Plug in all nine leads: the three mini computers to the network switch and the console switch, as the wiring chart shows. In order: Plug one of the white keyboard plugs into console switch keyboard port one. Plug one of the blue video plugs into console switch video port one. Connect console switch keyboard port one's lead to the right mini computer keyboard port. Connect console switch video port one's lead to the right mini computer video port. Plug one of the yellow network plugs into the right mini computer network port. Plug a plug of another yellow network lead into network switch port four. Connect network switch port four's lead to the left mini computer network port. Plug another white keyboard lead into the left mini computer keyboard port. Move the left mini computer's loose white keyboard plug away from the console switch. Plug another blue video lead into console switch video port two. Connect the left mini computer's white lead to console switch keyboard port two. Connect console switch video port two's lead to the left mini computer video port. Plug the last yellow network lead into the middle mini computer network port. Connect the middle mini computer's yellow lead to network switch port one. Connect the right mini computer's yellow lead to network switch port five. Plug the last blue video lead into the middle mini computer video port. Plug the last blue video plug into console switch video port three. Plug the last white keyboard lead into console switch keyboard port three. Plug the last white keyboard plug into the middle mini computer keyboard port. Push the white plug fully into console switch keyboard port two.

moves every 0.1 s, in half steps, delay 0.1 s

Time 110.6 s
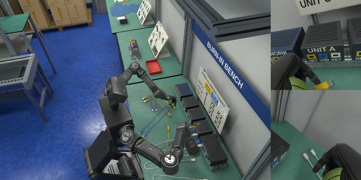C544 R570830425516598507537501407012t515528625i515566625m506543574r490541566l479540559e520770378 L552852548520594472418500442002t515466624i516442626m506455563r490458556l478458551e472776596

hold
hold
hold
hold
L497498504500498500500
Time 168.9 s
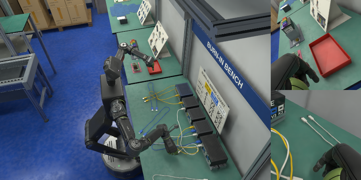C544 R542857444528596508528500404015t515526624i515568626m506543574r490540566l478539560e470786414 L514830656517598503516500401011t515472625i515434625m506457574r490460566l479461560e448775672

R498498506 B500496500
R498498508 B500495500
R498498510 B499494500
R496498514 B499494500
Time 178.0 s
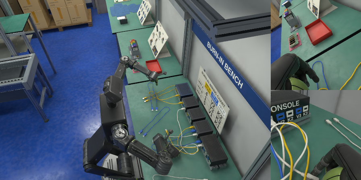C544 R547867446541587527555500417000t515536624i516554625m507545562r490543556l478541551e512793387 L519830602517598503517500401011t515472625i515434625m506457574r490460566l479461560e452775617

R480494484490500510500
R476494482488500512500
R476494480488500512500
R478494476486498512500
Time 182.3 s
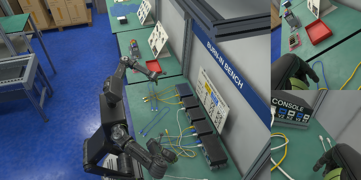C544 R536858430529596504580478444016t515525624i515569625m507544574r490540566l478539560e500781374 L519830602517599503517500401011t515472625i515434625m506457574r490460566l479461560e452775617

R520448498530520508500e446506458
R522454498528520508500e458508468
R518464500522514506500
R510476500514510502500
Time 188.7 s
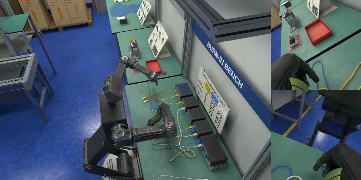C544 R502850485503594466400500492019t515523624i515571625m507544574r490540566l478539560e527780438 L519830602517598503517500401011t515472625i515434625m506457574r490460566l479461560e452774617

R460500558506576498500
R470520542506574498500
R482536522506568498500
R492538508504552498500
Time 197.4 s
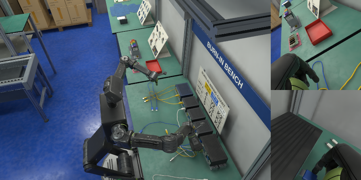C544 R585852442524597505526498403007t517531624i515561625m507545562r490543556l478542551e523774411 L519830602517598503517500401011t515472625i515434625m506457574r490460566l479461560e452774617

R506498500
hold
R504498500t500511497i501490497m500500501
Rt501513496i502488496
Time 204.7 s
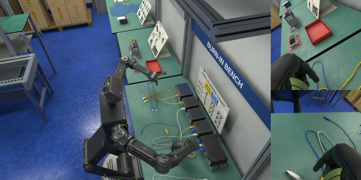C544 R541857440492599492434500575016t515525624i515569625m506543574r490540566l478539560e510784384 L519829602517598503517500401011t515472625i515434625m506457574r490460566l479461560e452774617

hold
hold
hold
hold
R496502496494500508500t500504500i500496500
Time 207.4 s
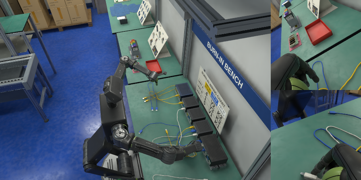C544 R536869436458583464435500576000t516536625i516557626m507543574r490540566l479539560e521794403 L519830602517598503517500401011t515472625i515434625m506457574r490460566l479461560e452774617

Rt501516494i503485494
Ri502487494m500500497r500500497l501501497
Rt500511496i501490496m500500497r500500497l501500497
Rt500507498i501493498m500500497r500500497
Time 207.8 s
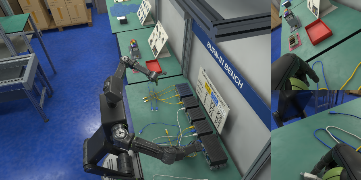C544 R536869436458583464435500576000t516537624i516556625m507543571r490540563l479539557e521794403 L519830602517598503517500401011t515472625i515434625m506457574r490460566l479461560e452774617

Rm500500497r500500497l500500498
Rm500500497r500501497l500501498
R498498498m500500497
R498492498m500501498l500501499
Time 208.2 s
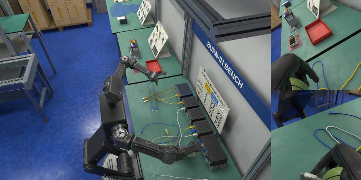C544 R536869436458583464435500576000t516537624i516556626m507543567r490541559l479540554e521794403 L519830602517598503517500401011t515472625i515434625m506457574r490460566l479461560e452774617

R498482498m500501498r499501499l500501499
R496468502
R494458506496500496500
R488466514478500478500
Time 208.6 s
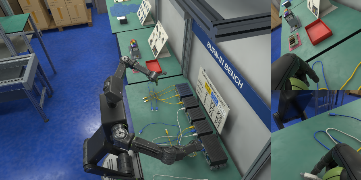C544 R536864437458583463435501576000t516537625i516556626m507545565r490541558l478541553e520790401 L519830602517598503517500401011t515472625i515434625m506457574r490460566l479461560e452774617

R480482520460502460500
R476492524452502452500e500444506
R476498526450500452500t500509497i501491497e508460526
R478502528448500454500t500511497i501490496m500500499r500501499e516476546
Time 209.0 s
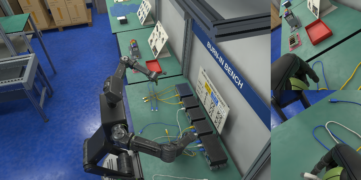C544 R533861440482577439442542570000t516537625i516556626m507545565r490541558l478541553e520779403 L518829602517598503517500401011t515472625i515434625m506457574r490460566l479461560e452774617

R480504526448502458500t501509497i501491497l500501499e522486568
R482508522454502464500t501511497i501490497m500500498r500501498
R486514516464502472500t501509497i501492497
R490518508482502484500t501507498i501493497m499500500
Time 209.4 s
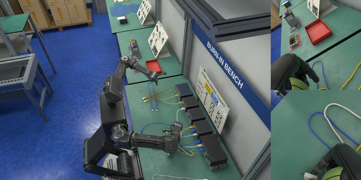C544 R530862445500552415460578548000t516537624i516556626m507545564r490542557l478542552e525776418 L519830602517599503517500401011t515472625i515434625m506457574r490460566l479461560e452774617

R494520502494500496500m500500501r500500501
R498516496l501499501
R498510496t500508498i501493498m500500501
R498504498502500500500
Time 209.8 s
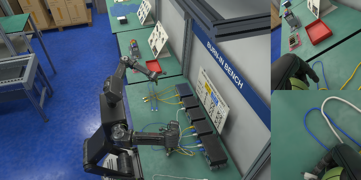C544 R529865445502547412463582543000t516537625i516556625m507545564r490542557l478541552e526779420 L519830602517598503517500401011t515472625i515434625m506457574r490460566l479461560e452774617

hold
hold
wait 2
Rt500506498i501493498m500500501r500500501l500500501
Rt500499499i500500499m500498503r500500502l501499502
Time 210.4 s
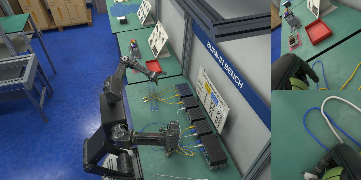C544 R529866446502548412463582544000t515537625i516557626m506545565r490542558l479541552e525779420 L519830602517598503517500401011t515472625i515434625m506457574r490460566l479461560e452774617

R498500498t500491500i500508500m500500503r500498507l501498506
Rt500489500i499511500m500499507r500499505l500499504
Rt500489500i499511500m500500506r500500502l500500503
Rt500495500i499505500m500500505r500500502l500500502
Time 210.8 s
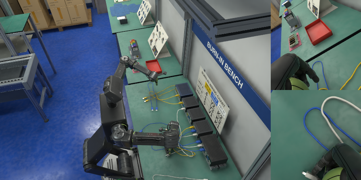C544 R529866445502548412463582544011t515529625i516565626m506543570r490541563l479539557e526779420 L519830602517598503517500401011t515472625i515434625m506457574r490460566l479461560e452774617

Ri499503500
Ri499504500m500500501
Rm500500501r500499501l500500501
Ri499505501
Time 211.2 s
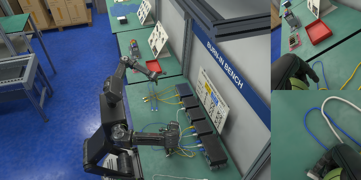C544 R529866445502548412463582544014t515525624i515566625m506543574r490540565l478539559e526779420 L519830602517598503517500401011t515472625i515434625m506457574r490460566l479461560e452774617

R500498500r500500501
R500496504i499506501
R498492508
R498486512
R500482512508498500500
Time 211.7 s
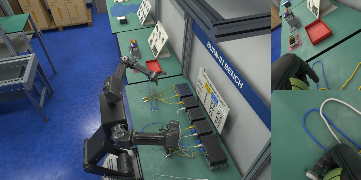C544 R529864447502548412463582544017t515525624i515571626m506544574r490540566l478539560e526778421 L519830602517598503517500401011t515472625i515434625m506457574r490460566l479461560e452774617

R504480510522494504500i500498500
R506480502540490510500
R508480496558486514500i500497500
R508482490566484516500
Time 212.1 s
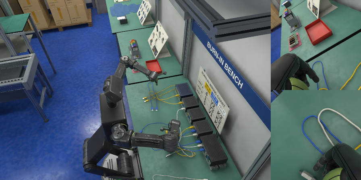C544 R530861449504566425457569558016t515525624i515570626m506544574r490540566l478539560e524776413 L519830602517598503517500401011t515472625i515434625m506457574r490460566l479461560e452774617

R510484488570482518500
R512486490568482520500
R516488490566484522500
R514490490556486520500
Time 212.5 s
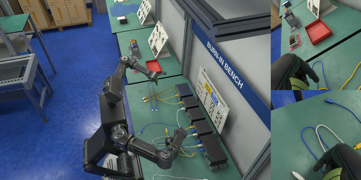C544 R533859449500595468441526576016t515525624i515568626m506544574r490540566l478539560e514781391 L519829602517598503517500401011t515472625i515434625m506457574r490460566l479461560e452774617

R508494492538490514500
R502496496522494508500
R500498498
hold
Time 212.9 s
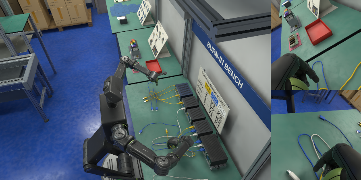C544 R535858449492599493435500576016t515525624i515568626m506544574r490540566l478539560e509788384 L519830602517598503517500401011t515472625i515434625m506457574r490460566l479461560e452774617

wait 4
R498498500
hold
hold
R496502498496504506500t500503500i500496500
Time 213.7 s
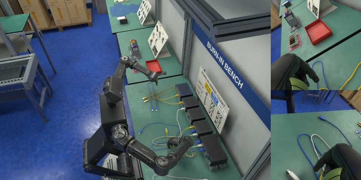C544 R535858449492599493435500576016t515525624i515568626m506544574r490540566l478539560e510788384 L519830602517598503517500401011t515472625i515434625m506457574r490460566l479461560e452774617

R494506496490508514500t500505499i501494499m500500499r500500499l501500499
R494512490480516526500t500503500i500497500m499500500r500499500l501500500
R494518488472524536500r500499500
R492522486470526542500m500500501r500500501e528516544
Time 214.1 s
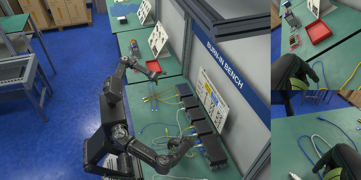C544 R533860448481597486440499580010t515529624i515564625m506544574r490540566l479539559e512789387 L519829602517598503517500401011t515472625i515434625m506457574r490460566l479461560e452774617

R492524486474526542500e526520544
R494522488482518528500e516520530
R494520492e506520512
R496518496498502502500e502514506
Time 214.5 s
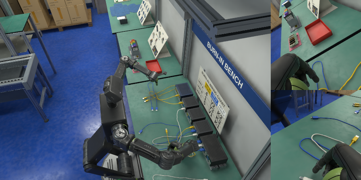C544 R531865445450583475455500589011t515529624i515565626m506543574r490540566l479539560e517794395 L519830602517598503517500401011t515472625i515434625m506457574r490460566l479461560e452774617

R498514498
R498510500
R498508500
hold
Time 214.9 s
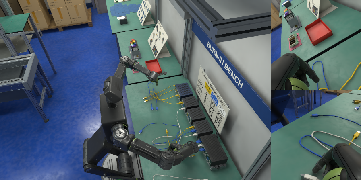C544 R531868444450583475456500590011t515529624i515565626m506543575r490540566l479539560e517795396 L519829602517598503517500401011t515472625i515434625m506457574r490460566l479461560e452774617

hold
Rt500505500i501494500
hold
Rt500505500i501493500
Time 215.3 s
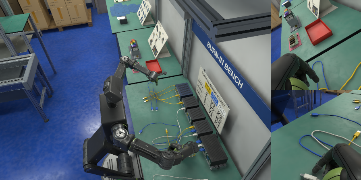C544 R531868445450583475456500590006t515532625i516561626m506543575r490540566l479539560e517795396 L519830602517598503517500401011t515472625i515434625m506457574r490460566l479461560e452774617

Rt499505500i500493500
Rt499505500i500493500
Rt499506499i500493499
Rt500503499i501495499
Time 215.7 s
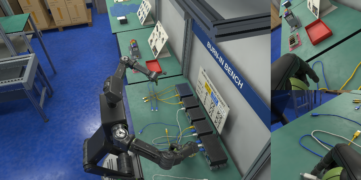C544 R531868445450583475456500590000t516534625i516556627m506543575r490540566l479539560e517795396 L519830602517598503517500401011t515472625i515434625m506457574r490460566l479461560e452774617

Rt500509497i502491497m500500499r500500498l500500499
Rt500514495i502486494m500500497r500500497l500500497
Rt501517494i503484493
Ri503485494m500500497r500500497l501500497
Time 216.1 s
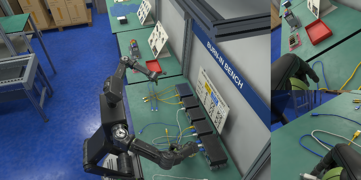C544 R531869444450583475456500590000t516535625i516554626m506544572r490540564l479539557e517795396 L519830602517598503517500401011t515472625i515434625m506457574r490460566l479461560e452774617

Rt500513496i502487495m500500497r500500497l501500497
Rt500508498i500491497m500500497r500500497
Rt500507498i500492497m500500497r500500497l500500498
Rm500500497l500501498
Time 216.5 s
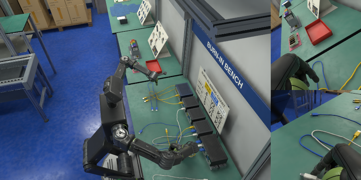C544 R531869445450583475456500590000t516535625i516555626m506544569r490540561l479539555e517795396 L519830602517598503517500401011t515472625i515434625m506457574r490460566l479461560e452774617

Rm500500497r500501498
Rl500501499
hold
Rm500501499r499502499
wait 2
R500492498
R498482498
